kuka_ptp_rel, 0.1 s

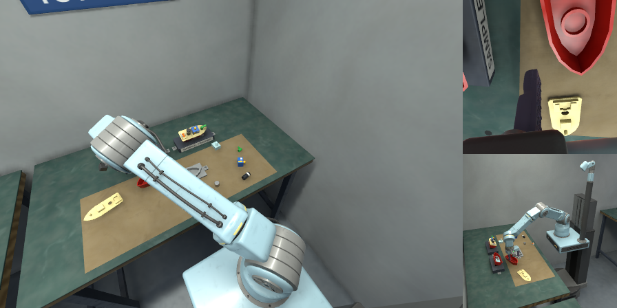R joints -35 57 -22 74 6 62 62, 642 248 71, 1 0 -100, -94 -33 -1, 72. Torso joints 528. Base. Camera 8 145 714, 58 -34 -74, -50 -86 0

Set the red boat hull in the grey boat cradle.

PTP_REL {A1 1.05, A2 0.43, A3 0.39, A4 0.72, A5 0.54, A6 -1.43, A7 -0.94}
